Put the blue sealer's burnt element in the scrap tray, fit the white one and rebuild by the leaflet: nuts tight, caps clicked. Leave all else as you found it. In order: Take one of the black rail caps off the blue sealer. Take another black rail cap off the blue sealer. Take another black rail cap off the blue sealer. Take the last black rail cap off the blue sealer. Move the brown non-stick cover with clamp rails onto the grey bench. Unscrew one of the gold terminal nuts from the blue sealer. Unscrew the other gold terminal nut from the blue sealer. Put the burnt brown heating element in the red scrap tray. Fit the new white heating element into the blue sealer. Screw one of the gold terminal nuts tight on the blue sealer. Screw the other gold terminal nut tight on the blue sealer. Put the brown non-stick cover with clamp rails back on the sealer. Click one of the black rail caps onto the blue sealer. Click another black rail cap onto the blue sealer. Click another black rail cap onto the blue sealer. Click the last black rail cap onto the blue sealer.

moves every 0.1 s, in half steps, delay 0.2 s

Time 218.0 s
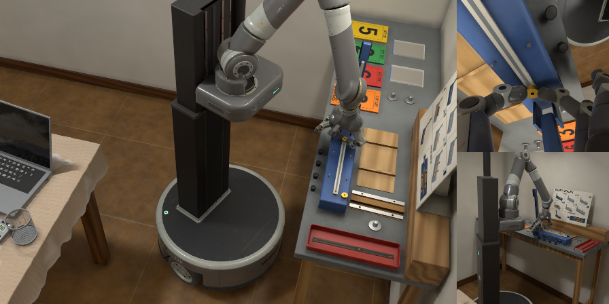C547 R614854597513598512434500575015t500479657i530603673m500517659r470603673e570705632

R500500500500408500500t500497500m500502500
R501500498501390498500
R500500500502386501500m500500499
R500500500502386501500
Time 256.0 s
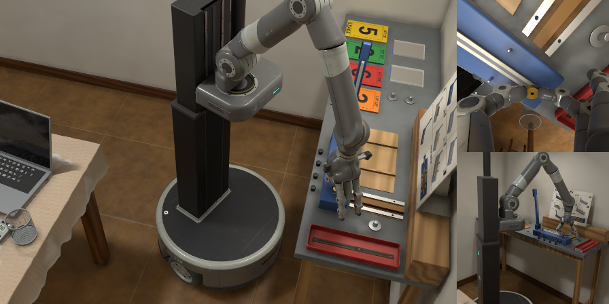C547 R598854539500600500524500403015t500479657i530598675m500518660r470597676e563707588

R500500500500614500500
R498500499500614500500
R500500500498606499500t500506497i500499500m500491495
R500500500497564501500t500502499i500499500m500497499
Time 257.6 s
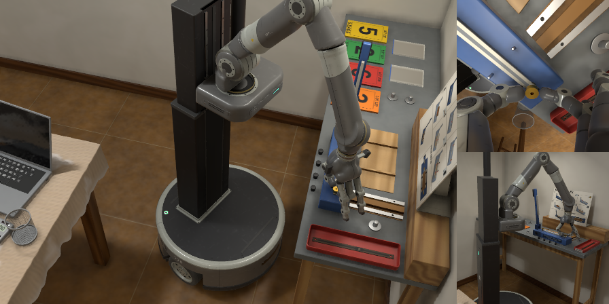C547 R599854539500600499553499415022t500475657i530606671m500521660r470606671e560707586

R500500500500386500500i500508493r500508493
R499500502500388500500
R499500502500396500500t500504501i500505496m500496500r500505496
R500500500502436501500t500505501m500495500
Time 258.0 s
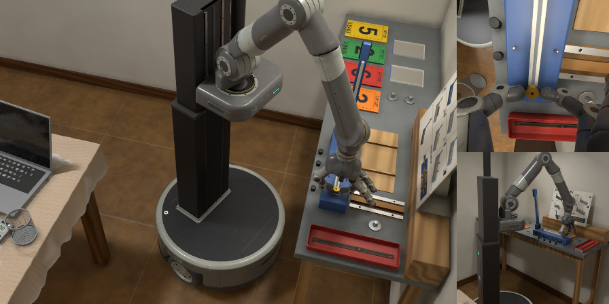C547 R599854539500600499599500488022t500476657i530620661m500521660r470620661e554707580

Rt500499500m500495500
R502500501500500500500t500501499i500499501m500497498r500499501
Rt500504497i500493506m500492495r500494506
Rt500509495i500493506m500489493r500493506
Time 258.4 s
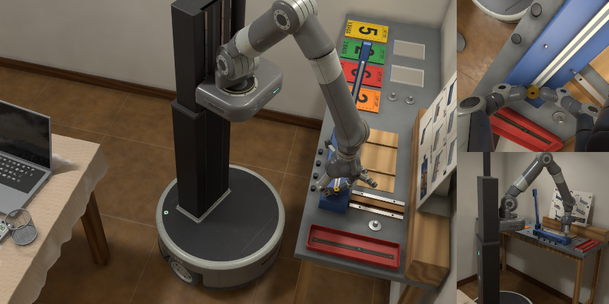C547 R598854539500600500593500537018t500478659i530625657m500519661r470625656e551707576

Ri500492506m500488494r500492506
R500498500500508500500t500509496i500492506m500488494r500492506
R500498500500550500500i500492506r500492506
R500498500500594500500i500492505r500492505
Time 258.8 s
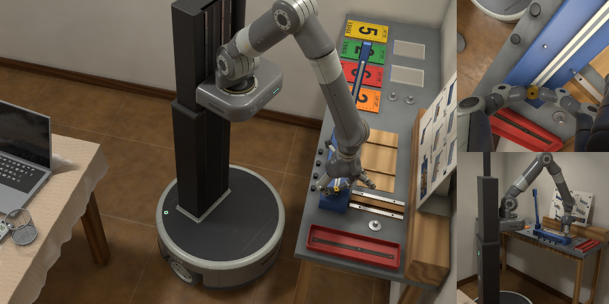C547 R599854539500600500593500536015t500479657i530618663m500518659r470618663e551707576

R500498500500612500500i500492505r500492505
R501498498500614500500i500492505r500492505e531498532
R501498498498614499500i500492505r500492505
R500498500498614499500i500492505r500492505
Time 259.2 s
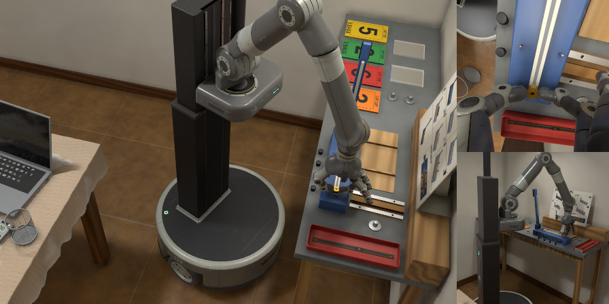C547 R599854539500600500598500478015t500479657i530608669m500518659r470608669e555707580

R498498499500614500500
R498500499500614500500
R498500499500614500500
R498498499500612500500i500500499r500500499
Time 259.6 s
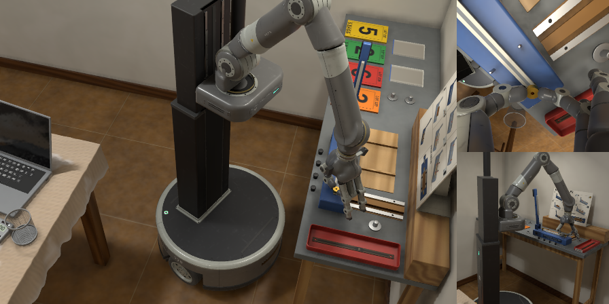C547 R598854539500600500545500411015t500479658i530599675m500518659r470599675e561707587

R498500499498612499500
R500500500498614499500i500499500m500488494r500500499
R498498499500614500500i500497501r500497501
R498500499500606500500t500506497i500498501m500491496r500498501
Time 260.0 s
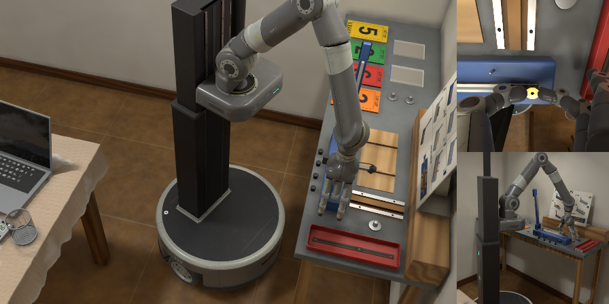C547 R598854539500600500460500408015t500479658i530597675m500518659r470597675e568709593

R500500500500564500500t500502499i500501500m500497499r500500501
R500498500500510500500t500499500i500502499m500501500r500502499
R498500499499450502500t500498500m500502500
R498500499499406502500t500497500
